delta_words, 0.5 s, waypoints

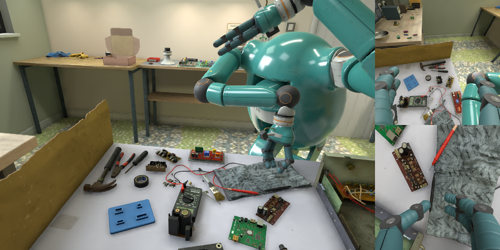R 306 437 645, -3 99 -15, -41 12 90, 23, tips 0 -21 145, 12 20 146, -12 20 146. L 106 57 661, -79 56 23, 30 3 95, 126, tips 0 75 145, 12 -74 147, -12 -74 147. Base. Camera 525, 1 41 91, 100 -2 0

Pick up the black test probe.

R right 18 down 30 near 27 tipaway 9 cw 11 tipright 2 close 1t500500500i500500500m500500500 L right 0 tipaway 0 B500500500
